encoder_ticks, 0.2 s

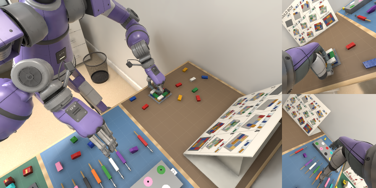R joints 69 62 -34 143 -129 97 -119, 419 -206 225, 0 0 -100, 100 0 0, 96, tips 15 -12 123, 21 106 124, 4 106 125, -13 107 122. L joints 28 55 -32 130 19 -64 44, 394 196 16, 0 0 -100, -98 19 0, 4, tips 18 -33 106, 18 -60 108, 7 -44 64, -10 -42 57. Torso joints 405. Base. Camera 658 -331 655, -37 55 -75, 85 52 -4
2835,2755,1662,3679,578,3146,688,96,15,-12,123,21,106,124,4,106,125,-13,107,122,2361,2668,1683,3529,2259,1322,2548,4,18,-33,106,18,-60,108,7,-44,64,-10,-42,57,405,0,0,2048

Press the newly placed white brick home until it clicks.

2835,2755,1662,3679,578,3146,688,96,15,-12,123,21,106,124,4,106,125,-13,107,122,2366,2673,1680,3524,2270,1334,2535,0,18,-40,103,19,-52,104,7,-44,64,-10,-42,56,405,0,0,2048
